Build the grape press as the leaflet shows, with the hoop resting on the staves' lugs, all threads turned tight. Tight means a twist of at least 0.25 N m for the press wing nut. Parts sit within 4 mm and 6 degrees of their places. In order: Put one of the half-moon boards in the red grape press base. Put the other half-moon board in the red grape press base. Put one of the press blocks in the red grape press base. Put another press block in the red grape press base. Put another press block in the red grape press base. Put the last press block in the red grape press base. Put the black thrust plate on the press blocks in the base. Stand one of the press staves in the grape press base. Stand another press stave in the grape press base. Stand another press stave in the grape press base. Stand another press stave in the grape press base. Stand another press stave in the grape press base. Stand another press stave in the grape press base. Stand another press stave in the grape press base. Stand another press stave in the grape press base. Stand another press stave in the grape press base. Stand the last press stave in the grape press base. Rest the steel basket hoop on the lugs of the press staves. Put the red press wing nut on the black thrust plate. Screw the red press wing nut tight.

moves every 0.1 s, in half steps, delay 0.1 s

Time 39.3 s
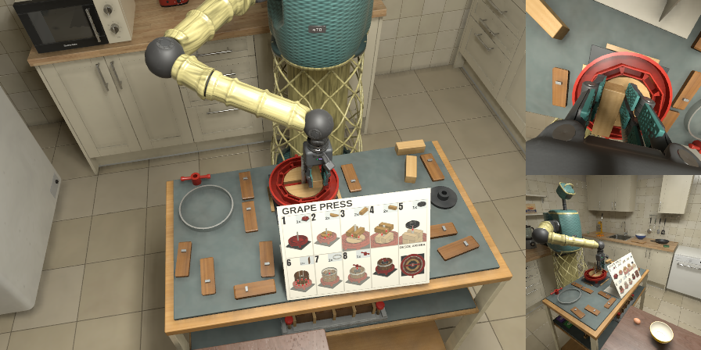C549 R523774482500600500401500487035e416682525

hold
hold
hold
R496510505
R491520508
R492524505
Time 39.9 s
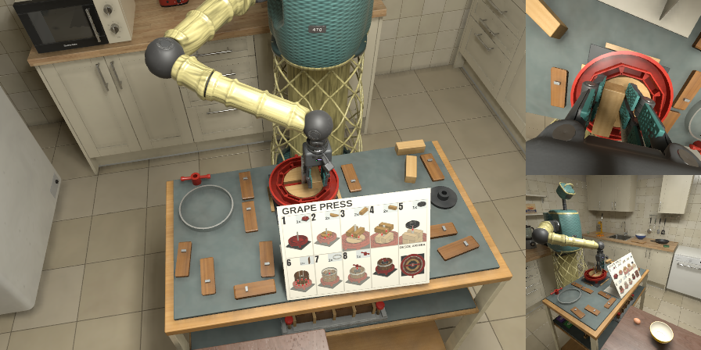C549 R522776482500600500401500487035e415683525

R497518502501498497500
R501510502
R501502502500500500500
hold
R500500500
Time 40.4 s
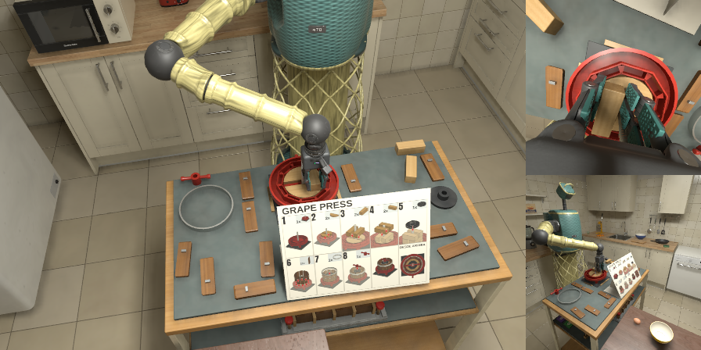C549 R521779483500600501401500486035e414685526

R500500500500500500510
R500500500500500500509
hold
hold
R503496501
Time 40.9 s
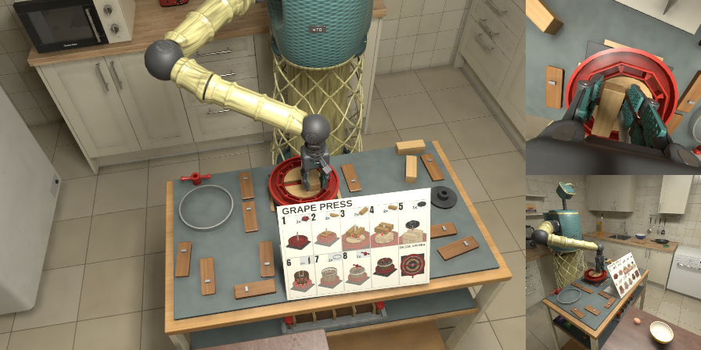C549 R521779483500600501401500487045e414685526

R508476502500504500500e502494499
R520458506500510500500e505490497
R549466516500522500500
R574488524500532500500
R590498525500536500500
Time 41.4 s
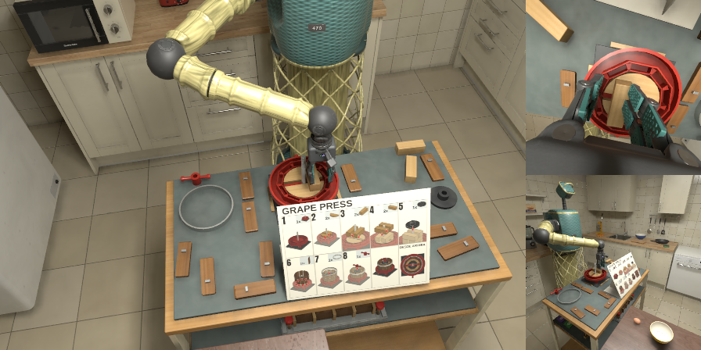C549 R528773485501600501400501498045e417683524

R589500524500538500500
R586504530500538500500e566510470
R584506534500538500500e565518475
R583506537500538500500
R584506539500538500503
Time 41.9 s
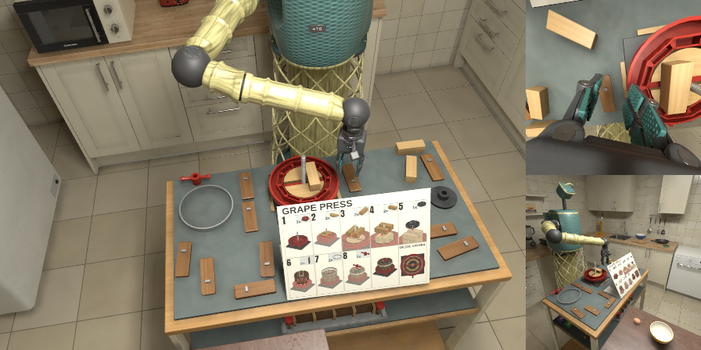C549 R552773493500600500406500533045e435685516

R583512544502538499500
R580512546501538497503
R578512552499538498500e565524487
R575512554500538500500e571522488
R571512555500538500500e563520491
